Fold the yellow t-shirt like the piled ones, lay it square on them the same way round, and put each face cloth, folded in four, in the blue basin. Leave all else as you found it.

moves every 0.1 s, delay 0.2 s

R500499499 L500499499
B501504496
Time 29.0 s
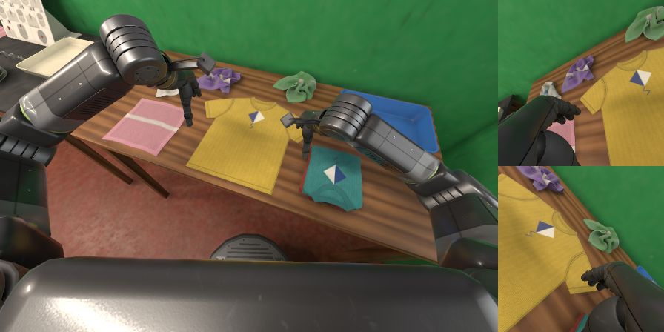C560 R543611337500600500502500600096t515488623i521606624m504606625r487607622l472604602e610590281 L461587346500600500498500400096t515512623i521394624m504394625r487393622l472396602e391566295

B502514487
B504527474
B507540462
B509549453
B510555447
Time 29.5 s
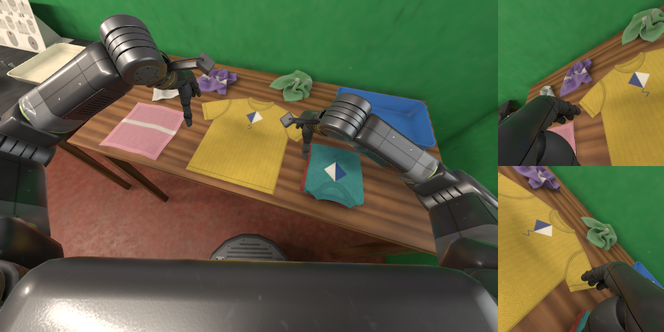C560 R541611337500600500502500600096t515488623i521606624m504606625r487607622l472604602e607591282 L460587346499600500498500400096t515512623i521394624m504394625r487393622l472396602e389567295

B511557444
B510555446
B509549452
B507541460
B505530471
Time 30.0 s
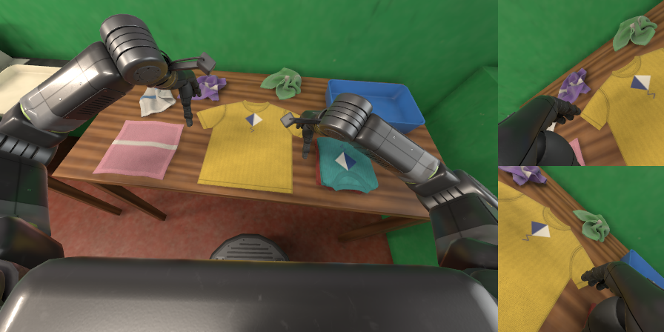C560 R543611337500600500502500600096t515488623i521606624m504606625r487607622l472604602e611590281 L461587346500600500498500400096t515512623i521394624m504394625r487393622l472396602e392566295

B503517483
hold
hold
hold
hold
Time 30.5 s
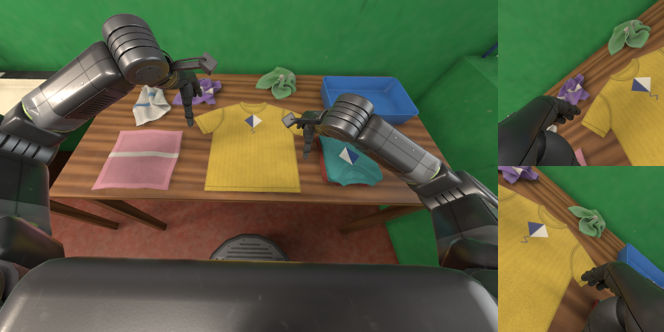C560 R543611337500600500502500600096t515488623i521606624m504606625r487607622l472604602e611590280 L462587346500600500498500400096t515512623i521394624m504394625r487393622l472396602e392566295

hold
hold
hold
hold
hold
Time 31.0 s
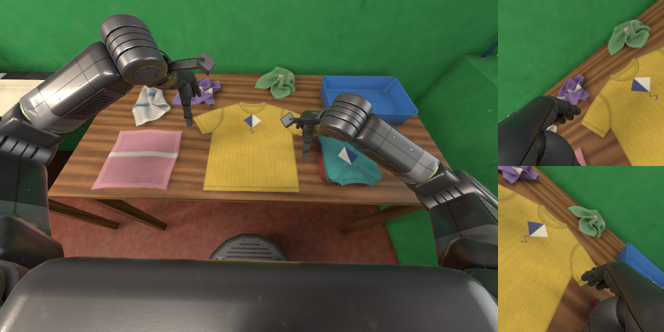C560 R543611337500600500502500600096t515488623i521606624m504606625r487607622l472604602e610590281 L461587346500600500498500400096t515512623i521394624m504394625r487393622l472396602e392566295

hold
Li501500500r500507501l500501501
Li502500500m501500500r500533498l502518507
Lm502500500r502562474l505549500
Li502500500r502556453l507563474
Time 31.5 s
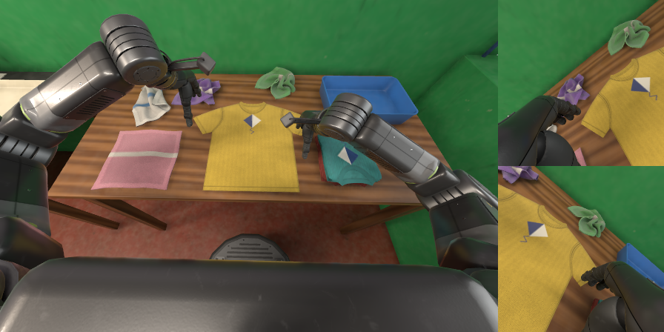C560 R542611337500600500502500600096t515488623i521606624m504606625r487607622l472604602e610590281 L461587346500600500498500400096t515512623i522395624m504394625r487404623l472400604e391566295

Lr503532451l505545454
Lr502508471l503517458
Lr500501490
Ll501500496
Lr500499496l500499498
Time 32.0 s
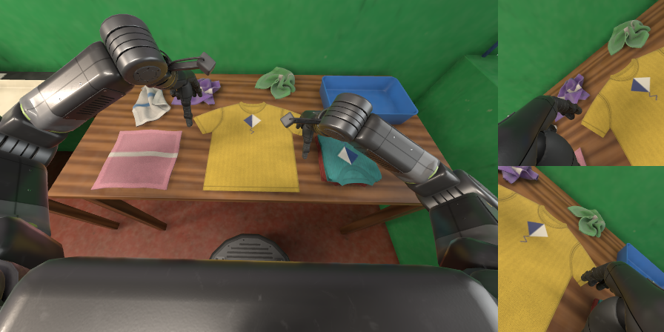C560 R542611337500600500502500600096t515488623i521606624m504606625r487607622l472604602e610590281 L461587346500600500498500400096t515512623i524395624m506394625r490461571l478462564e391566295

Ri501500500r500494501l500499500 Lr500500498l500500499
Ri502500500m501500500r500467498l502482507 Lr500500498
Rm502500500r502438474l505451500 Lr500500499l500500499
Ri502500500m502500500r502444453l507437475
Rr503468451l505455455
Rl503483458
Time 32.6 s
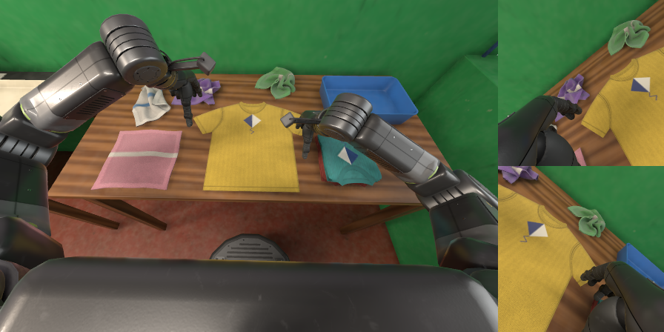C560 R542611337500600500502500600096t515488623i523605624m505606625r487557610l474570608e610590281 L461587346500600500498500400096t515512623i524395624m506394625r490460567l478461560e391566295

Rr500499490l500499479
Rl501500496
R500499501t500505501i500492501m500495500r500501496l501500497 L503499498500501500500t500495501i500508501m500505500
R502499505t500510501i500486501m500489500 L510501495500502500500t500490501i500514501m500511500
R504499510500499500500t500511501i500486501m500488500 L519503492500505500500t500489501i500514501m500512500
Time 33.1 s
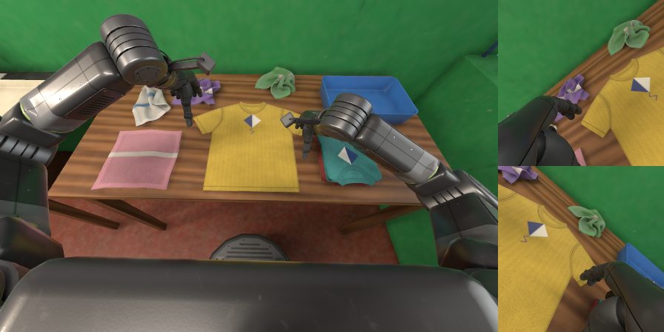C560 R542611337500600500502500600096t515488623i524605624m506606625r490540570l478538562e610590281 L461587346500600500498500400096t515512623i524395624m506394625r490460567l478461560e391566295

R506499515500498500500t500513500i500489500m500488500 L527505489500507500500t500487500i500511500m500512500
R508500519500498500500t500512500i500489500m500488500 L535507486500509500500t500488500i500511500m500512500
R509501522501498500500t500513500i500489500m500488500 L540509484500510500500t500487500i500511500m500512500
R510501524501498500500t500513500i500489500m500488500 L542511483500511500500t500487500i500511500m500512500
R509501524501497500500t500510500i500495500m500493500 L541513482500512500500t500490500i500505500m500506500
